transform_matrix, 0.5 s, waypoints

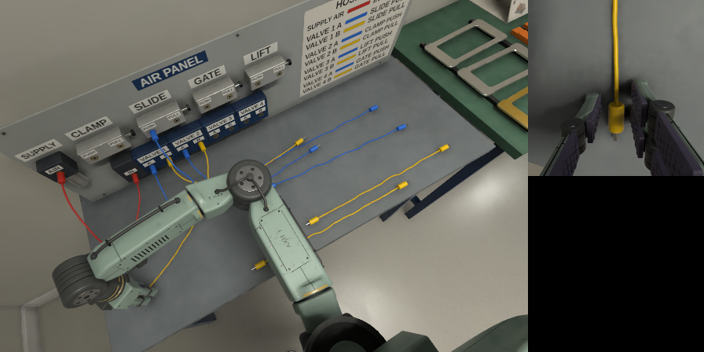R 549 355 22, -2 3 -100, -90 -44 0, 28. Base. Camera 338 38 753, 42 -15 -89, -48 -88 -8
matrix: 0.436 -0.900 -0.015 0.549 -0.899 -0.436 0.028 0.355 -0.032 0.002 -1.000 0.022; gripper: 0.028
base: 0.000 0.000 0.000

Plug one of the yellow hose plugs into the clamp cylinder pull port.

matrix: 0.436 -0.900 -0.015 0.549 -0.899 -0.436 0.027 0.356 -0.031 0.002 -1.000 0.021; gripper: 0.000
